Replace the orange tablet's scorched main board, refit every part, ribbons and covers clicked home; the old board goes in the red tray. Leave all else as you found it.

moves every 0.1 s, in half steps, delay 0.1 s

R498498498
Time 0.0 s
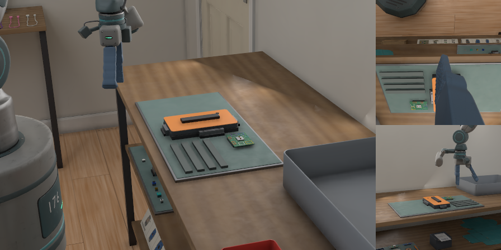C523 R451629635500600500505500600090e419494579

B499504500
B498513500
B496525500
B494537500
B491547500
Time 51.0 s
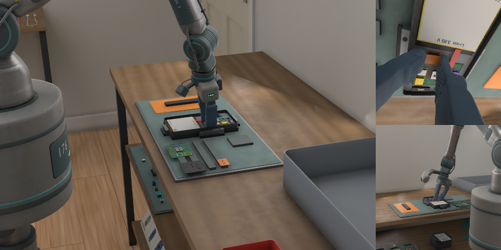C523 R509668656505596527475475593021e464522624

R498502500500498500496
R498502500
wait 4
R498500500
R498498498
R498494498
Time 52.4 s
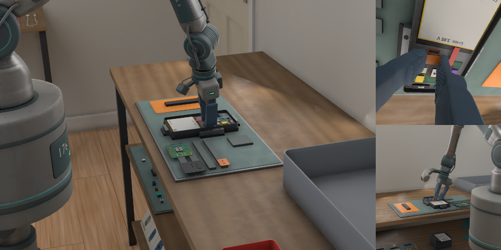C523 R509666656504596527474475593020e463521624

R520488468
R532494452500502500500
R540498436
R547498427
R549498428
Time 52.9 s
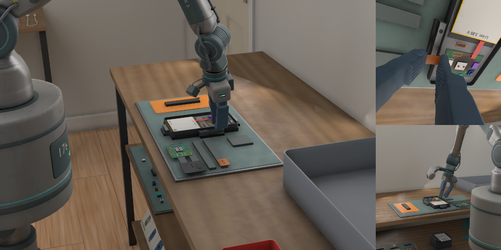C523 R517665644504596528475474593020e465521616

R545500433
R535508446
R523514463
R510518481
R503514494500502498500
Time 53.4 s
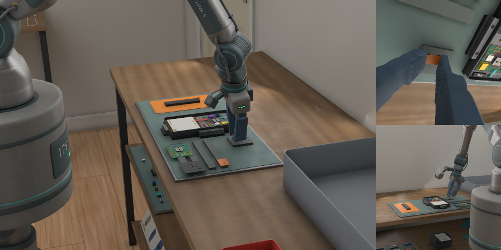C523 R527667630504596528475474593020e471526606

R498506500
R496500500500500500500
R498498500
hold
hold
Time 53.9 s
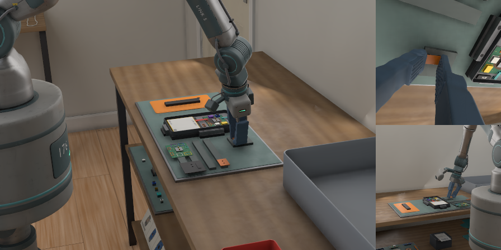C523 R527669630505596528475474593020e472527606

R496498498500500504500
R496500498499500510500
R497504496496500516500
R495506493496500518500
R497504496497500512500
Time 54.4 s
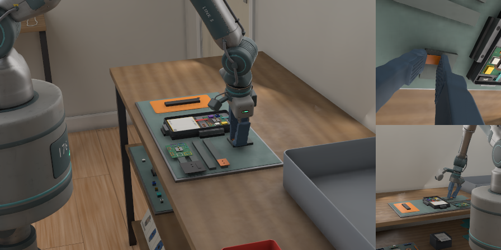C523 R527670629498596526477474594020e473530606

R496502498
hold
R498498500500500498503
hold
R498498500500500500500
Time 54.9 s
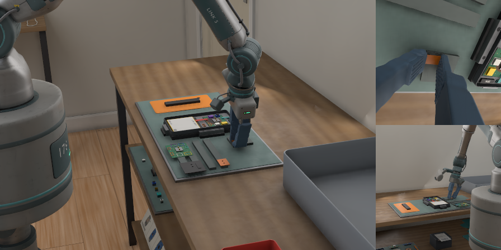C523 R527671629493597525478474594020e474532606

hold
R498494500
R498492500
R498490500
hold
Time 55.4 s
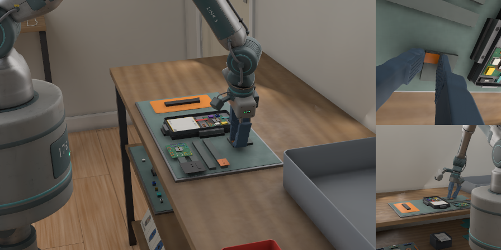C523 R527670629493597525478474594023e474531607

hold
hold
R498486500
R496474501
R484468516492498503500
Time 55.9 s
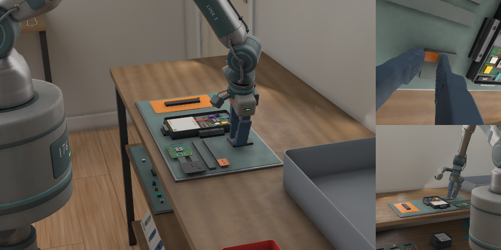C523 R527669629493597525478474594023e474530606

R469472534481496510500
R457482557470496512500
R447492568464496516500
R442496573462496517500
R443498571462496517500
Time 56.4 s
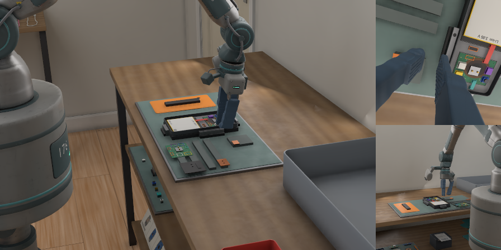C523 R517663642482598501477495597023e469527620

R443498569464500518500
R448498564466502516500
R455498553472502513500
R465502540479502509500
R477506523487502506500
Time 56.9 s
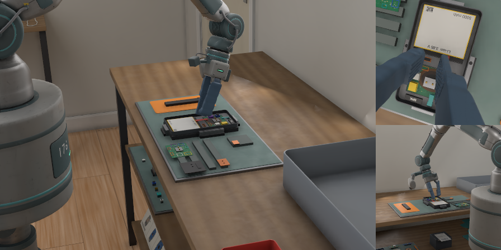C523 R504663658470591472476521595023e465537643

R489508511496500503500
R496504501
hold
R498498498500500500500
hold
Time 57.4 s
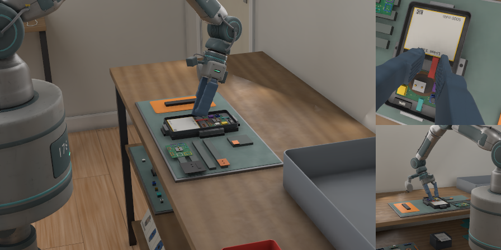C523 R502665662467588467475526593023e465542647

hold
R498502500
R498508500
R498508498
R498502498
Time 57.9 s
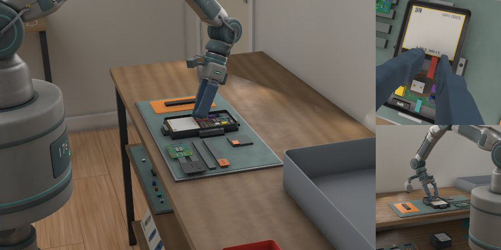C523 R502667662467588466475526593023e465543647

R499500496
R499498494
R499498492
R499498492
hold
hold
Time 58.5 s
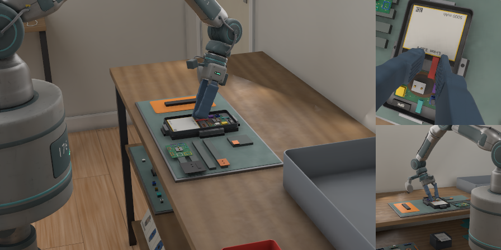C523 R502667662467588467475526593023e465543647

R499502494
R499504494
R499508496496500500500
R499510496494500499500
R499510496488500497500
R499510496484500496500
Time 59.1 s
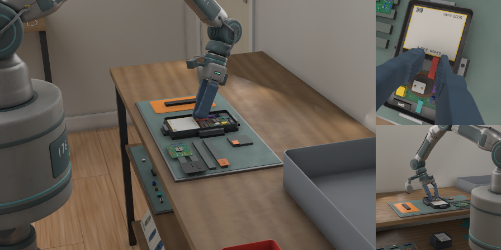C523 R502667662467588465475528593023e465544647

R499510496482500496500
R499510496484500496500
R499510496490500497500
R499508496
R499506496510500501500
